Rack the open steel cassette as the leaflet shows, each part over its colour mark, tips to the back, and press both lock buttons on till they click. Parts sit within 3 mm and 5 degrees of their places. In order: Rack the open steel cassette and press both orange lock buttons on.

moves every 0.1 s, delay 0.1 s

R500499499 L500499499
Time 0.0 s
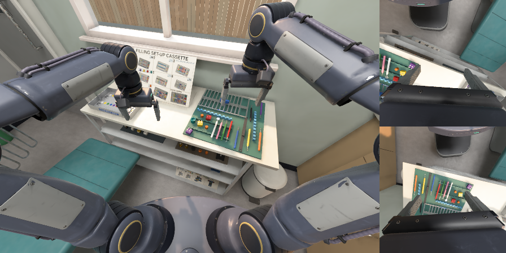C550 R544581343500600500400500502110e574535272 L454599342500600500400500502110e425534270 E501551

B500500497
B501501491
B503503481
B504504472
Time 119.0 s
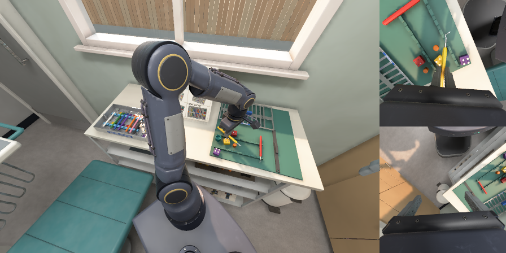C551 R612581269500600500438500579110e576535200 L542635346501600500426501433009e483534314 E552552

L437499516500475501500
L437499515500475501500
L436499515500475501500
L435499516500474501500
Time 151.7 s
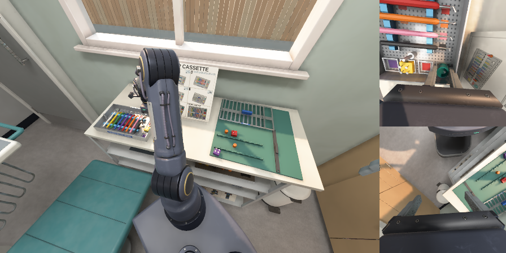C551 R612581269500600500438500579110e576535200 L445652390500600500524500597029e479546337 E552552

hold
L500499499
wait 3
L499499499500500500510
L499500498500500500503
L500500498
hold
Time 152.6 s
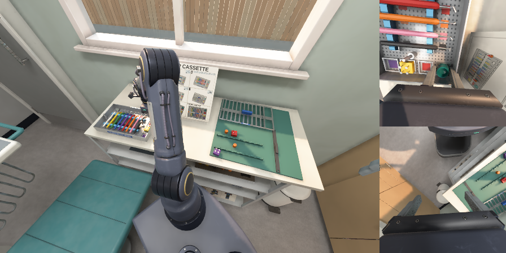C551 R612581269500600500438500579110e576535200 L445652390500600500524500597038e479546337 E552552

hold
hold
hold
hold
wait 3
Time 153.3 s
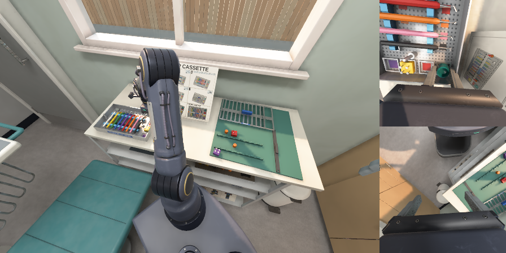C551 R612581269500600500438500579110e576535200 L445652390500600500524500597032e479546337 E552552

hold
L500499498
hold
hold
L499491498
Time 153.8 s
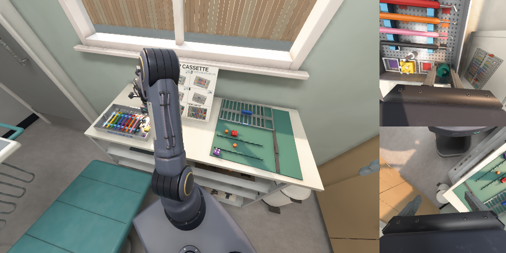C551 R612581269500600500438500579110e576535200 L445652390500600500524500597032e479546337 E552552

L500482498
L501471499
L505465498500498500500
L524468493500490500500
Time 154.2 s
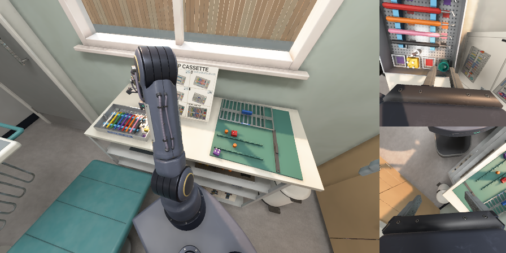C551 R612581269500600500438500579110e576535200 L446643389500600500524500597032e479543332 E552552

L545475487500482500506
L557485484500478500500
L559495483500476500500
L561500483500475500500
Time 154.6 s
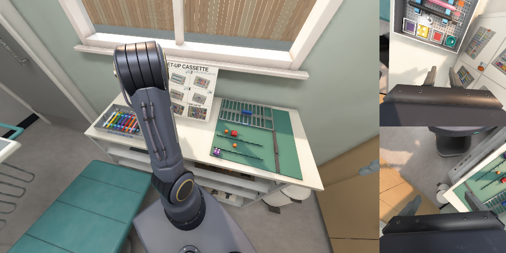C551 R612581269500600500438500579110e576535201 L466634384500600501497499600036e476536318 E552552

L562500483500475500500
L560500483500475499500
L561500483500475499500
L560500483500476499500
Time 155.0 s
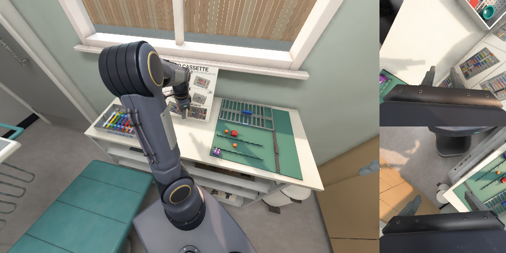C551 R612581269500600500438500579110e576535200 L493634377499600501461499592038e473535313 E552552

L563500483500475499500
L562500483499475500500e532499503
L562500483499475500500e538499502
L562500483500475499500e540500499
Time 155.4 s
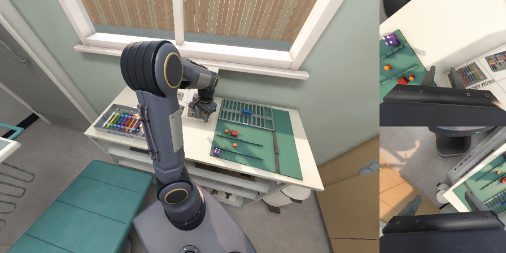C551 R612581269500600500438500579110e576535200 L520634370499600500430499572038e482534314 E552552

L561500483501475499500e541502497
L560503484500475499500
L557507485500477499500
L546511487500481499500
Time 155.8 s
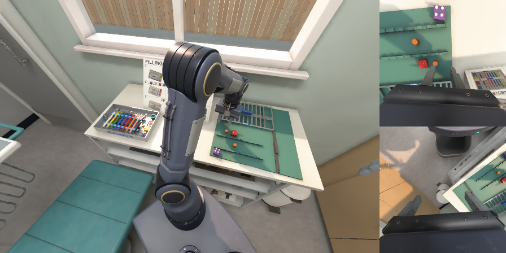C551 R612581269500600500438500579110e576535200 L546636363499600500409499541038e500535313 E552552

L536514490500485499500
L520514495500491499500
L508512498
L501506499
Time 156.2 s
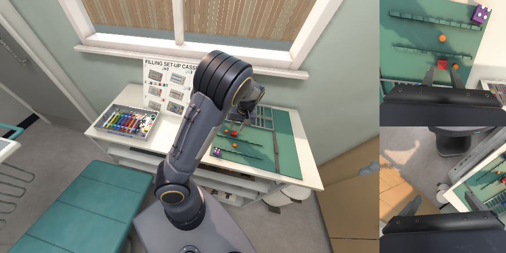C551 R611581269500600500438500579110e576535200 L560642359499600500403499523038e515539312 E552552

L499501499500500500500
hold
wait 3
L499500500
L499500501
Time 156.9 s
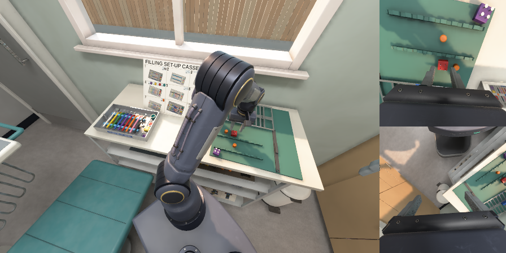C551 R611581269500600500438500579110e576535200 L560643359499600500403499523038e516540312 E552552

hold
hold
hold
L499509499
L499518499
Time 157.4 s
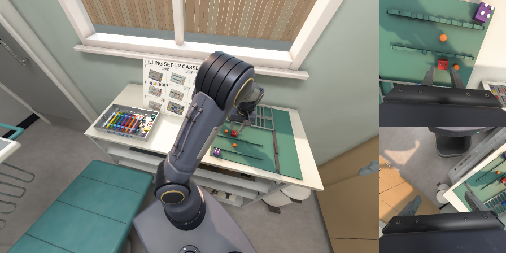C551 R611581269500600500438500579110e576535200 L560643360499600500403499523038e516540312 E552552

L500519499
L500514499
L499508499
hold
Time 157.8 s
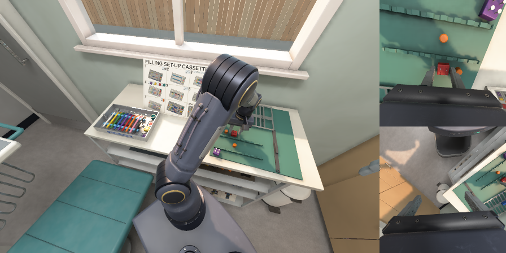C551 R611581269500600500438500579110e576535200 L560650359499600500403499523038e520542314 E552552

hold
L499499500500500500483
hold
L500500500
hold
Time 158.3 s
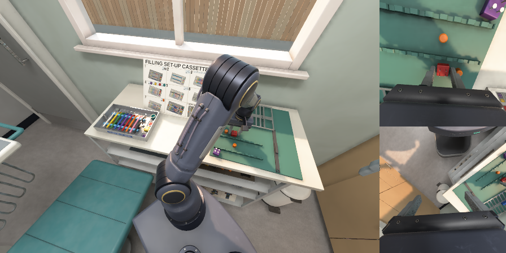C551 R611581269500600500438500579110e576535200 L560651360499600500403499523036e520542314 E552552

hold
hold
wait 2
L499491499
L498479500
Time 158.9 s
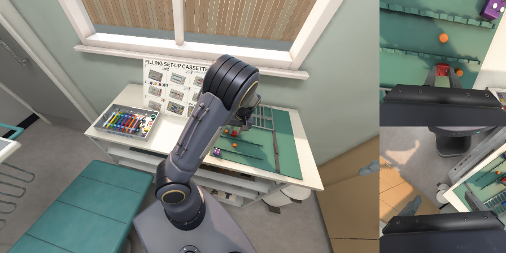C551 R611581269500600500438500579110e576535200 L560651360499600500403499523029e520542314 E552552

L490464501500504499500
L479457502500508500500
L460468506500515500500
L443484509500521500500
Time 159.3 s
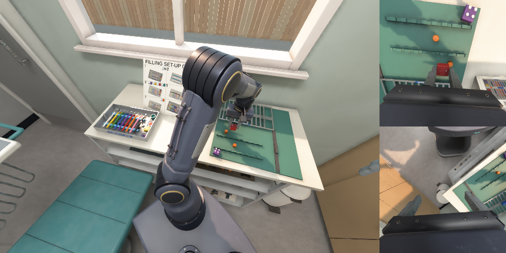C551 R611581269500600500438500579110e576535200 L554636361500600500405500532029e509537312 E552552

L436495510500524500500
L436498510500525501500
L434499510500525501500
L435499510500525501500
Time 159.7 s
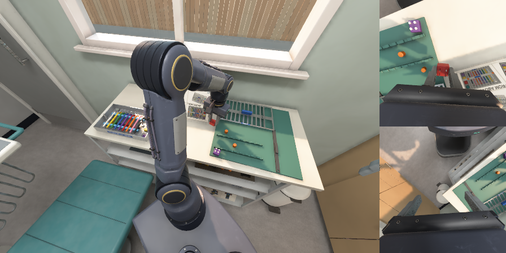C551 R612581269500600500438500579110e576535200 L526633365500600500423500564029e487534313 E552552

L435499510500525501500
L436499510500524500500
L434499510500525500500
L435499509500525501500
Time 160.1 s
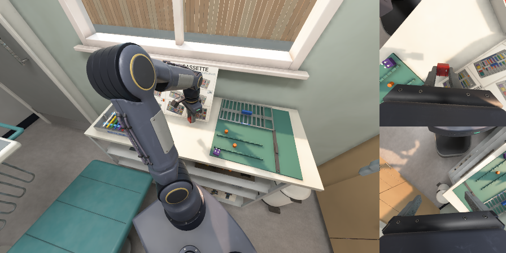C551 R612581269500600500438500579110e576535200 L498633370501600500452500588029e469535310 E552552

L436498509501525501500
L437498510501525500500
L438499510500524500500
L442499509500523501500
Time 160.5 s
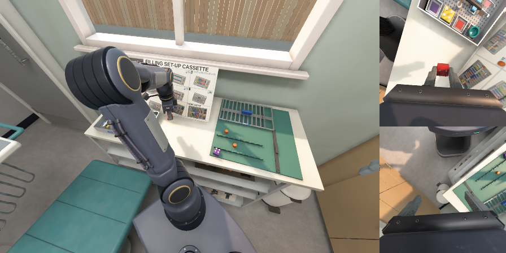C551 R612581269500600500438500579110e577535201 L470633375501600500488500599029e462535307 E552552

L446501509501521501500
L447504508501520501500
L459511506501516501500
L476521503500510500500
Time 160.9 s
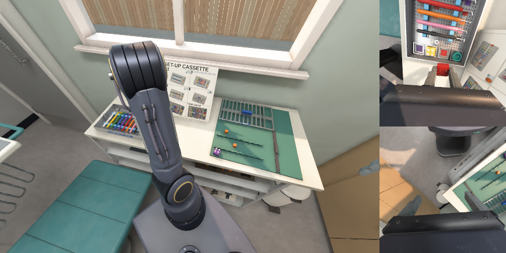C551 R612581269500600500438500579110e576535200 L447634378500600500518500598029e475535316 E552552

L490523501500505500500
L497517500
L500508499
hold
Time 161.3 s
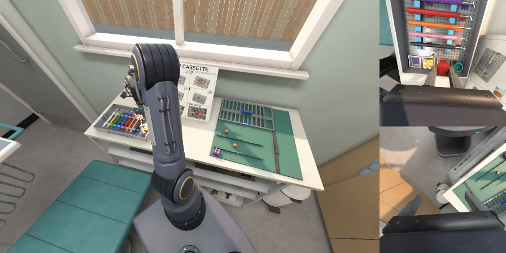C551 R612581269500600500438500579110e576535200 L442643379500600500524500597029e480540326 E552552

hold
hold
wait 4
L501507499
L501514499
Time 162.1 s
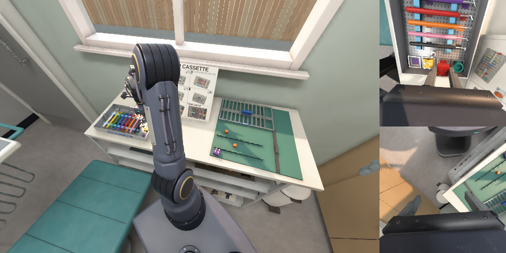C551 R612581269500600500438500579110e576535200 L443643379500600500524500597029e480540327 E552552

L501516499
L500514498
L500511499e504506509
L499507499e504504507
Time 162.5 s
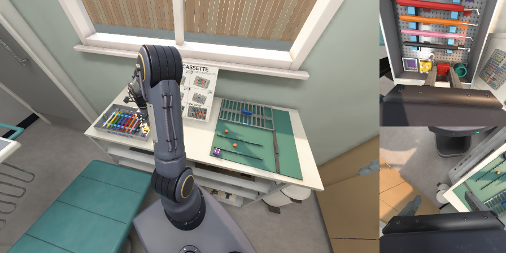C551 R612581269500600500438500579110e576535200 L443650379500600500524500597029e481542331 E552552

L500504498
L500501498
hold
hold
L500499499500500500500
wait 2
